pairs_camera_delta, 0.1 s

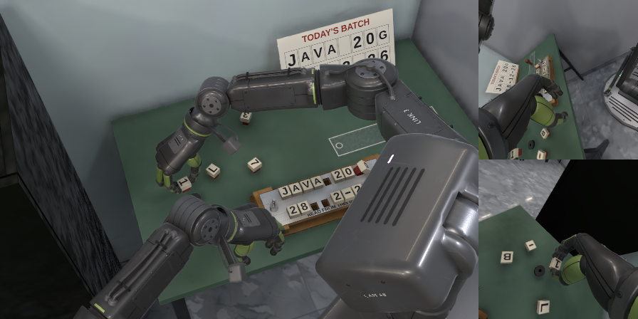R -118 49 1265, 6 57 82, -87 43 -23, 21, tips 15 28 124, 24 64 125, 7 64 125, -10 41 57, -22 41 52. L 37 174 1109, 4 58 81, -87 42 -25, 38, tips 15 -21 125, 24 -73 126, 6 -73 126, -10 -40 66, -21 -40 59. Base. Camera 1130, -5 -58 -81

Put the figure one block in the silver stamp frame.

R: position x=+53 y=-9 z=-21 rotation rx=-1.5 ry=-8.3 rz=-11.8 grip=-15 thumb thumb_x=+1 thumb_y=+10 thumb_z=-3 index index_x=-1 index_y=-5 index_z=-1 middle middle_x=-1 middle_y=-4 middle_z=-2 ring ring_x=+0 ring_y=+0 ring_z=+0 little little_x=+1 little_y=-1 little_z=+0 | L: position x=+0 y=+0 z=+0 rotation rx=+0.0 ry=+0.0 rz=+0.0 grip=+1 thumb thumb_x=+0 thumb_y=+0 thumb_z=+0 index index_x=-1 index_y=+0 index_z=+0 middle middle_x=+0 middle_y=+0 middle_z=+0 ring ring_x=+0 ring_y=+0 ring_z=+0 little little_x=+0 little_y=+0 little_z=-1 | base forward=+0 left=+0 turn_left=+0.0
